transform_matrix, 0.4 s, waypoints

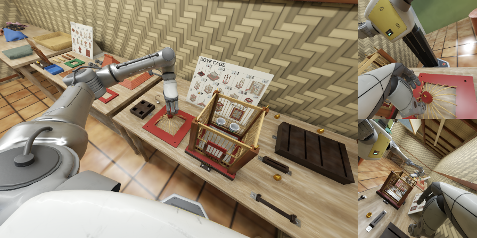R 513 -512 326, 6 34 -94, 16 93 34, 36, tips 13 15 134, 16 87 136, 7 47 80, -11 44 72. L 547 212 127, 0 0 -100, 87 49 0, 44, tips 14 -20 134, 25 -80 136, 6 -81 135, -11 -82 131. Base. Camera 129 22 584, 61 20 -77, 31 -95 0
right matrix: -0.985 0.162 0.059 0.513 0.173 0.925 0.338 -0.512 0.001 0.343 -0.939 0.326; gripper: 0.036; thumb: 0.013 0.015 0.134; index: 0.016 0.087 0.136; middle: 0.007 0.047 0.080; ring: -0.011 0.044 0.072
left matrix: -0.493 0.870 -0.003 0.547 0.870 0.493 -0.001 0.212 0.000 -0.003 -1.000 0.127; gripper: 0.044; thumb: 0.014 -0.020 0.134; index: 0.025 -0.080 0.136; middle: 0.006 -0.081 0.135; ring: -0.011 -0.082 0.131
base: 0.000 0.000 0.000

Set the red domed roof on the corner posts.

right matrix: -0.985 0.162 0.059 0.512 0.173 0.925 0.338 -0.513 0.001 0.343 -0.939 0.326; middle: 0.006 0.047 0.081; ring: -0.011 0.043 0.071
left matrix: -0.493 0.870 -0.003 0.547 0.870 0.493 -0.001 0.213 0.000 -0.003 -1.000 0.083; gripper: 0.045; thumb: 0.014 -0.021 0.134; index: 0.025 -0.080 0.135; middle: 0.006 -0.081 0.136
